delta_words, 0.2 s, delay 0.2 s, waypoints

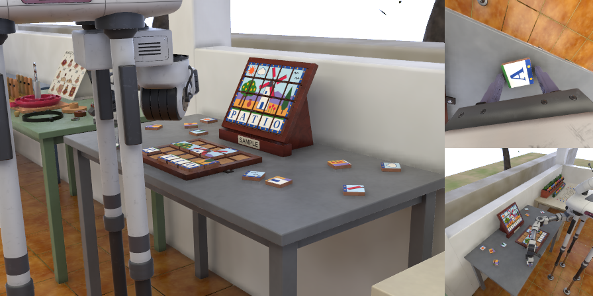R -415 493 1994, -1 100 0, -95 -1 32, 65. Base. Camera 512, -1 25 97, 100 3 0

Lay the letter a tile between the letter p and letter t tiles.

R up 10 tipaway 0 close 14 B499500500
